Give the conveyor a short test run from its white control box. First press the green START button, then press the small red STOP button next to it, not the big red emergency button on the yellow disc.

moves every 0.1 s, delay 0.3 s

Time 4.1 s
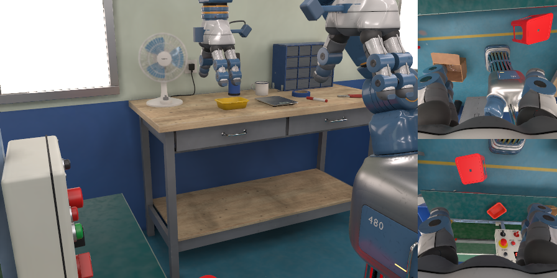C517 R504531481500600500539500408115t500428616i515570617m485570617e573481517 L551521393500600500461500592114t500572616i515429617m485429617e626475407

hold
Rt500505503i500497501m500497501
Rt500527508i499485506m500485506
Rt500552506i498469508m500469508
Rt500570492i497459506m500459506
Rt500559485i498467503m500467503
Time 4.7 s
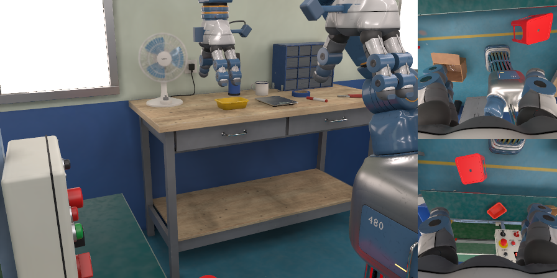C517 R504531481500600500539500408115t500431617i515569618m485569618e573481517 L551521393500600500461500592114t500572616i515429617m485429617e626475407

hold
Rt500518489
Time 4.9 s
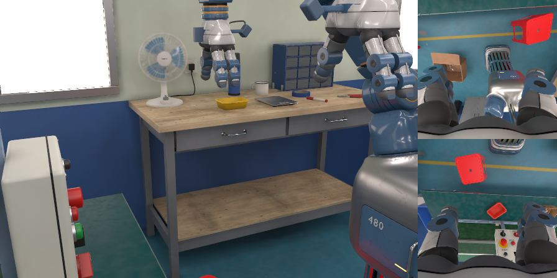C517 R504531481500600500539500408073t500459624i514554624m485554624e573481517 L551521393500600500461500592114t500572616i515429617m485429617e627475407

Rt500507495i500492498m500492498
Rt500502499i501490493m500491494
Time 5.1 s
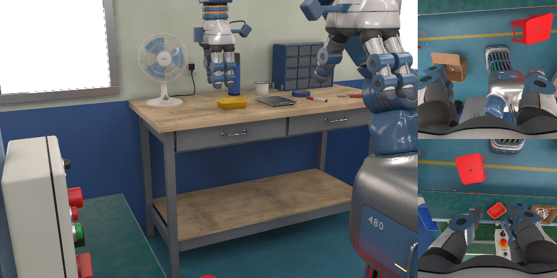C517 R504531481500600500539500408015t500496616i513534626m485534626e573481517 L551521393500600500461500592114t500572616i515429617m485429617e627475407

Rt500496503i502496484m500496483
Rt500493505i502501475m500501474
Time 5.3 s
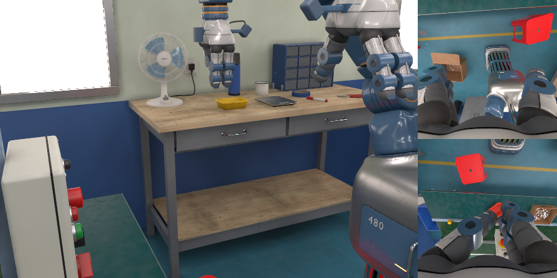C517 R504531481500600500539500408000t500507609i513527625m485527625e573481517 L551521393500600500461500592114t500572616i515429617m485429617e627475407

Ri502508477m500508476
hold
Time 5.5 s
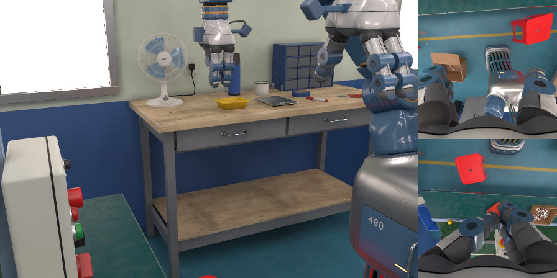C517 R504531481500600500539500408000t500507609i513521622m485521622e573481517 L551521393500600500461500592114t500572616i515429617m485429617e627475407

Rt500497502
Ri500503497
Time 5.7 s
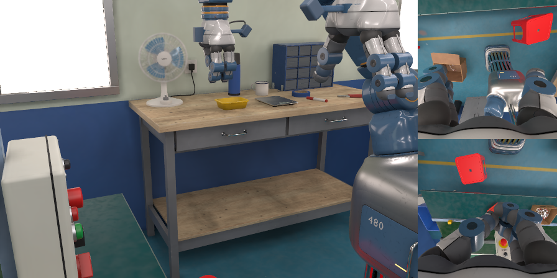C517 R504531481500600500539500408000t500502612i515521603m485521602e573481517 L551521393500600500461500592114t500572616i515429617m485429617e627475407

Ri500502498
R499502496499499502500
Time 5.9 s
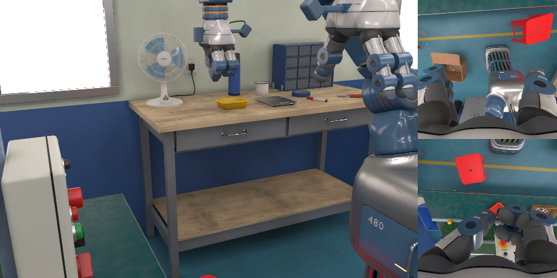C517 R504531481500600500539500408002t500501613i515525597m485525597e573481517 L551521393500600500461500592114t500572616i515429617m485429617e627475407

R497506490498497505500
R494510482497494508500
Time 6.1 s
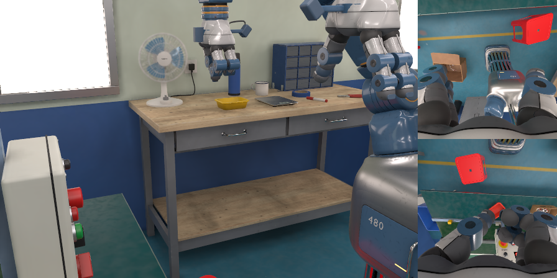C517 R504531481500600500539500408005t500500614i515527596m485527595e573481517 L551521393500600500461500592114t500572616i515429617m485429617e627475407

R490514475496492511500 L501499500
R488516470495491514500
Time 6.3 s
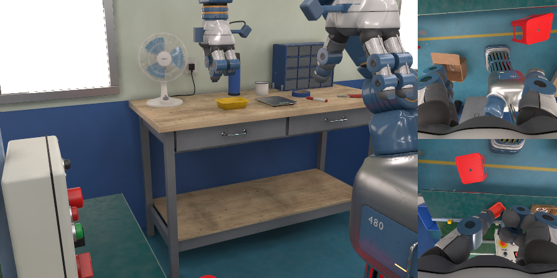C517 R504532480498600499540500408005t500499614i515527595m485527595e573481517 L551521393500600500461500592114t500572616i515429617m485429617e626475407

R487517468494490515500
R487518468494490516500
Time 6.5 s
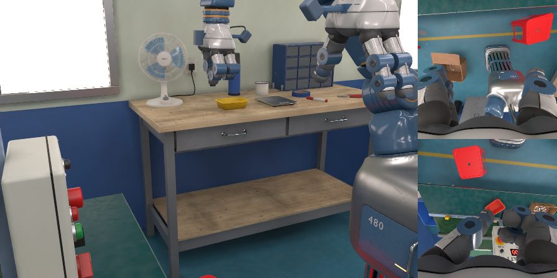C517 R502534475491600496545501411006t500499614i515527595m485528595e574481516 L551521393500600500461500592114t500572616i515429617m485429617e626475407

R487518468494490516500
R486517468494489516500
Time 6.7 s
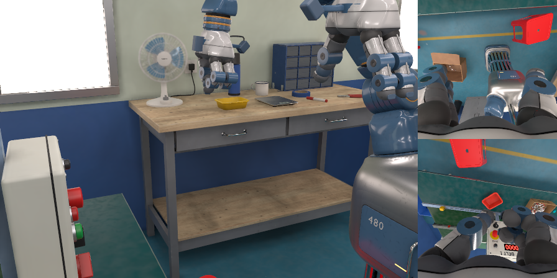C517 R499538468481598492551502414006t500499614i515527595m485528595e574480516 L551521393500600500461500592114t500572616i515429617m485429617e626475407

R485517469494489516500
R485518470494490516500
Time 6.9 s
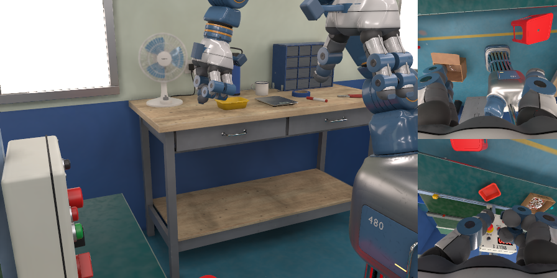C517 R495543460468593484558506419006t500499614i515527595m485528595e574480515 L551521393500600500461500592114t500572616i515429617m485429617e626475407

R485517470494490516500
R485517470494490516500
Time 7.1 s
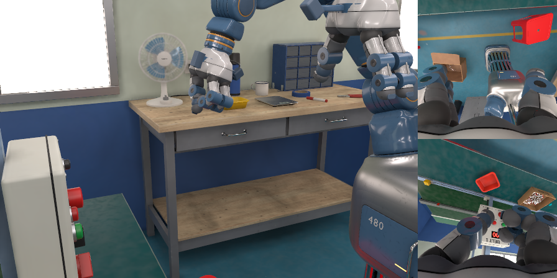C517 R493546454461590479563508422006t500499614i515527595m485528595e573481513 L551521393500600500461500592114t500572616i515429617m485429617e626475407

R485516470494490516500
R484516471494490516500
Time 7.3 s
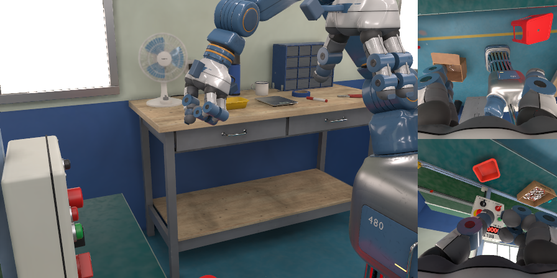C517 R490550448453584472567513427006t500499614i515527595m485528595e571483511 L551521393500600500461500592114t500572616i515429617m485429617e626475407

R484516471494489516500
R484516471494489516500
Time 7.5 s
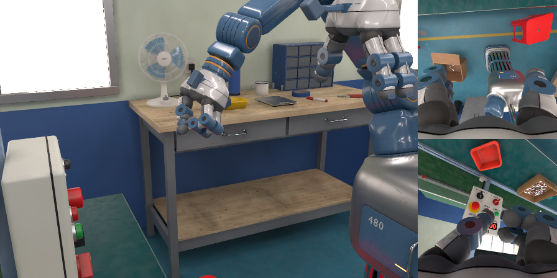C517 R486555439444574462571519432006t500499614i515527595m485528595e569484507 L551521393500600500461500592114t500572616i515429617m485429617e626475407

R483515472494490515500
R483514472494490516500
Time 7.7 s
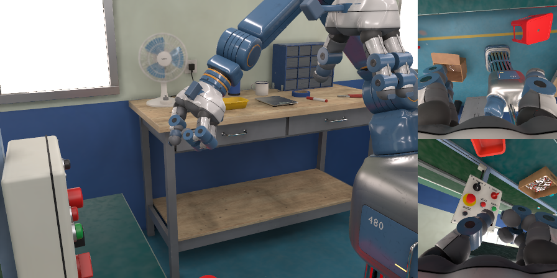C517 R482558433440565455574525437006t500499614i515527595m485528595e568487501 L551521393500600500461500592114t500572616i515429617m485429617e626475407

R482513473494490517500e493526461
R483511475494490516500e488529472
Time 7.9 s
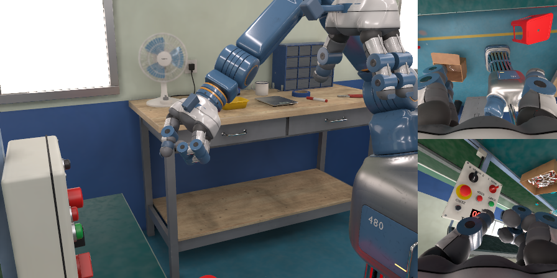C517 R479561428437559449575529441006t500499614i515527595m485528595e567490492 L551521393500600500461500592114t500572616i515429617m485429617e626475407

R484511480495492513500
R488509483496493511500
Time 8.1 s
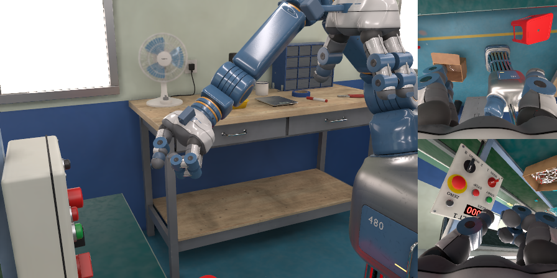C517 R476564422435549441576535446006t500499614i515527595m485528595e566495483 L551521393500600500461500592114t500572616i515429617m485429617e626475407

R491506487497495508500
R494504492498497505500
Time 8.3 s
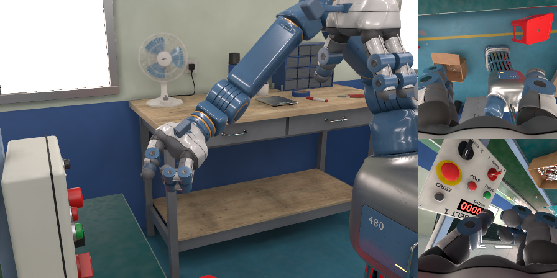C517 R472567417435539435576541450006t500499614i515527595m485528595e563501479 L551521393500600500461500592114t500572616i515429617m485429617e627475407

R497502497499499503500
hold
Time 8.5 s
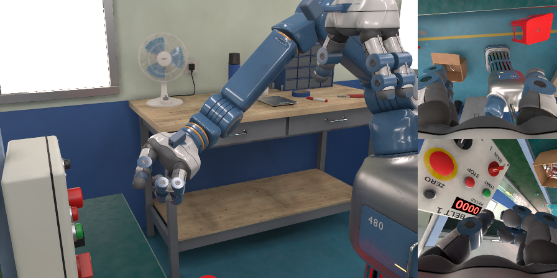C517 R470569413436533431575546452006t500499614i515527595m485528595e561506476 L551521393500600500461500592114t500572616i515429617m485429617e627475407

hold
hold
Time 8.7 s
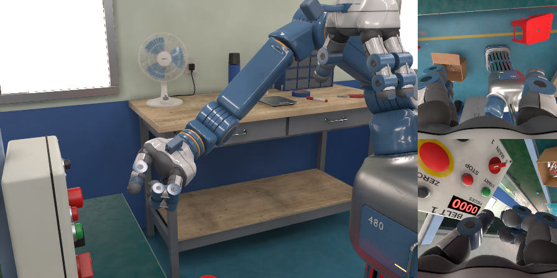C517 R468570412436530429574547453006t500499614i515527595m485528595e560508476 L551521393500600500461500592114t500572616i515429617m485429617e626475407

R500501499
R498505492499502502500
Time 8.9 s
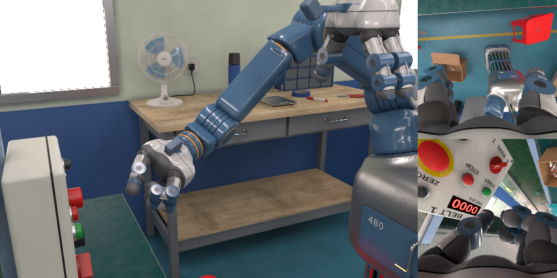C517 R468570411436529429574548453006t500499614i515527595m485528595e560508475 L551521393500600500461500592114t500572616i515429617m485429617e626475407

R495509485498505503500
R490512477496509505500
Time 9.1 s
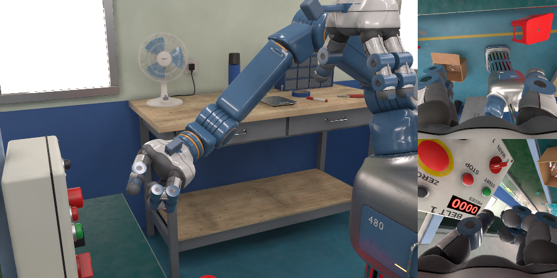C517 R468570411435529429574548452006t500499614i515527595m485528595e560508475 L551521393500600500461500592114t500572616i515429617m485429617e626475407

R486514474495512506500
R483513475495513507500
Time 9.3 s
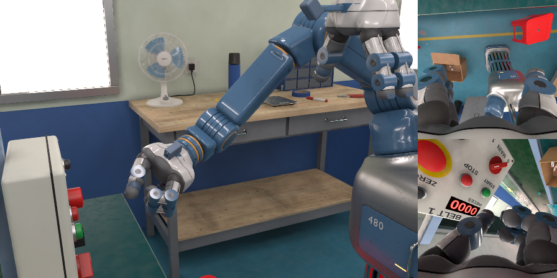C517 R467572408433527431571549449006t500499614i515527595m485528595e561511471 L551521393500600500461500592114t500572616i515429617m485429617e626475407

R482510479494513507500
R483506485495512506500
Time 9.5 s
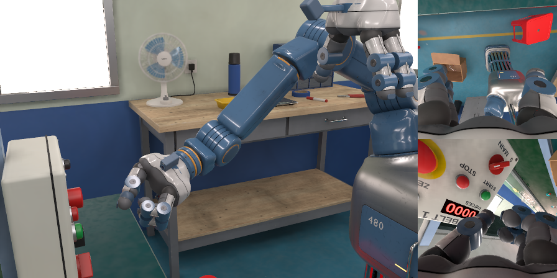C517 R463576401424520438562550440006t500499614i515527595m485528595e562519464 L551521393500600500461500592114t500572616i515429617m485429617e626475407

R485503489496509505500
R488501492497505503500
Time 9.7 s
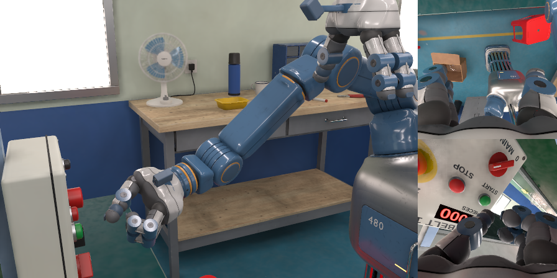C517 R460577397419515443556550434006t500499614i515527595m485528595e563529458 L551521393500600500461500592114t500572616i515429617m485429617e626475407

R491500496499503501500
R493499498
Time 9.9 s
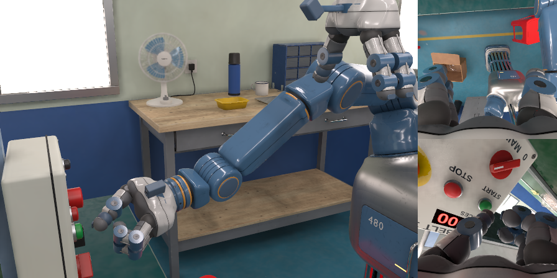C517 R456578395415510448549550429006t500499614i515527595m485528595e564538455 L551521393500600500461500592114t500572616i515429617m485429617e626475407

R493499497
R493500497t500498501
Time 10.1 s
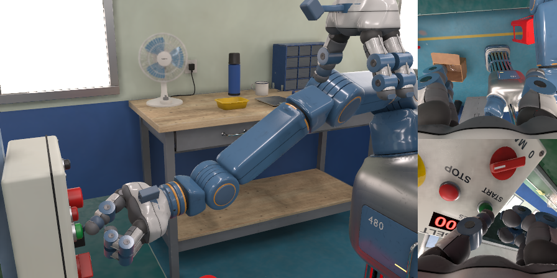C517 R454578394414509450547550427005t500500614i515527595m485528595e563542455 L551521393500600500461500592114t500572616i515429617m485429617e626475407

R494500496
hold
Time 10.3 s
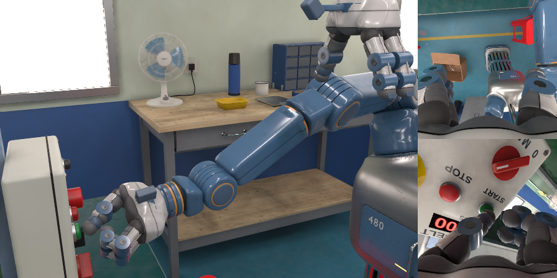C517 R454578394414509451547550427003t500502613i515527595m485528595e562544456 L551521393500600500461500592114t500572616i515429617m485429617e626475407

Rt500493505
Rt500491506
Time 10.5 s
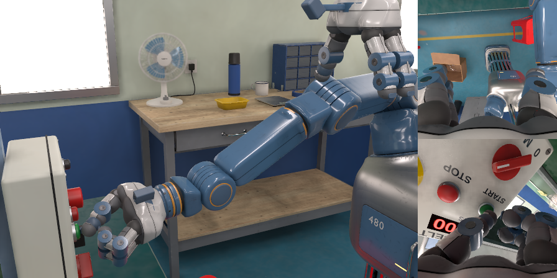C517 R453578393414509450547550427000t500505610i515527595m485528595e562545456 L551521393500600500461500592114t500572616i515429617m485429617e626475407

hold
hold
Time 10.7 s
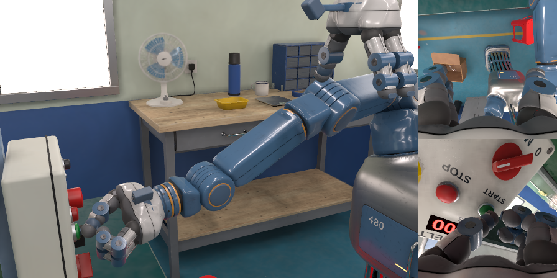C517 R453578393414509450547550427000t500505610i515527595m485528595e562546456 L551521393500600500461500592114t500572616i515429617m485429617e626475407

hold
hold
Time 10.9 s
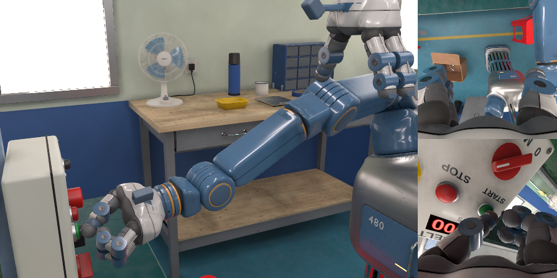C517 R453578393414509450547550427001t500504611i515527595m485528595e562546456 L551521393500600500461500592114t500572616i515429617m485429617e626475407

Rt500490506
R495500500
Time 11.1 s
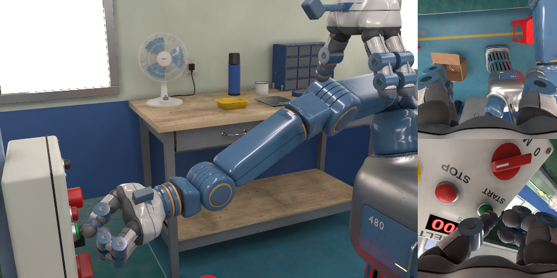C517 R453578393414509450547550427001t500504611i515527595m485528595e562546456 L551521393500600500461500592114t500572616i515429617m485429617e626475407

R493500499t500489507
Rt500486508
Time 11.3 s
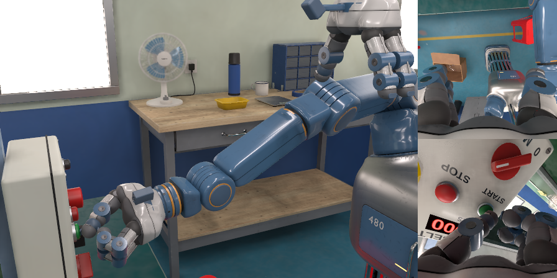C517 R453578393414509450547550427001t500504611i515527595m485528595e562546456 L551521393500600500461500592114t500572616i515429617m485429617e626475407

R493500498
Rt500484509
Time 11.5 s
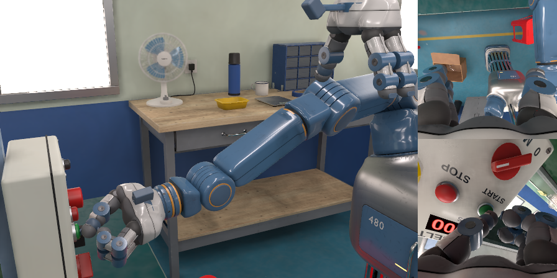C517 R453578393414509450547550427000t500505610i515527595m485528595e562546456 L552520393500600500461500592114t500572616i515429617m485429617e626475407

Rt500483509
Rt500482509
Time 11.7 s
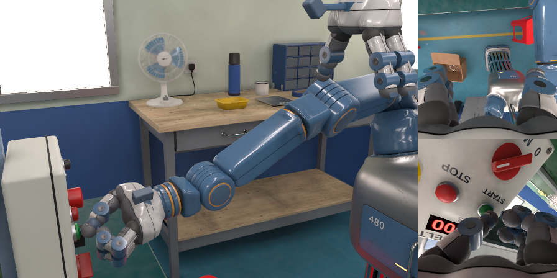C517 R453578393414509450547550427000t500505611i515527595m485528595e561547457 L552520393500600500461500592114t500572616i515429617m485429617e626475407

Rt500481510
Rt500481510
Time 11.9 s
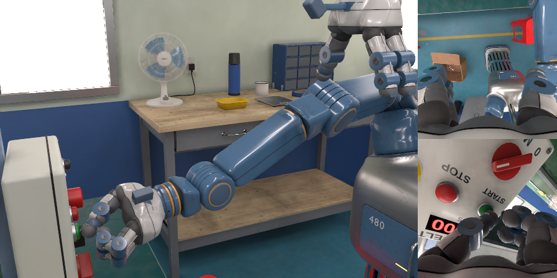C517 R453578393414509450547550427001t500504611i515527595m485528595e561547457 L552520393500600500461500592114t500572616i515429617m485429617e626475407

Rt500480510
R492500499t500480510
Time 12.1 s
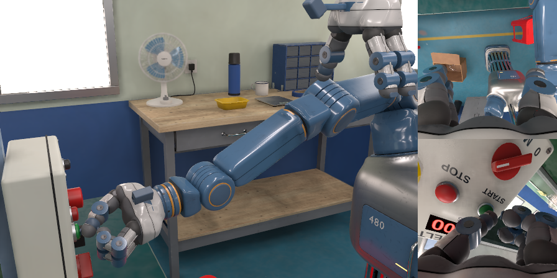C517 R453578393414509450547550427002t500503611i515527595m485528595e561547457 L552520393500600500461500592114t500572616i515429617m485429617e626475407

R495500501t500479510
R499499503t500481510
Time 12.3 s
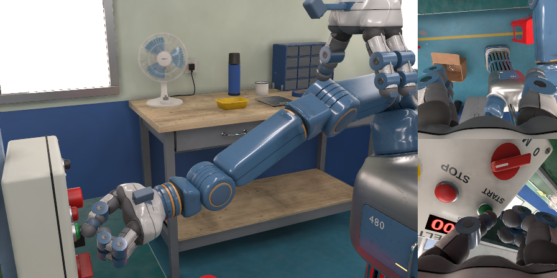C517 R453578393414509450548550427002t500503611i515527595m485528595e561547456 L552520393500600500461500592114t500572616i515429617m485429617e626475407

R502499507t500479510
R506498512t500486507
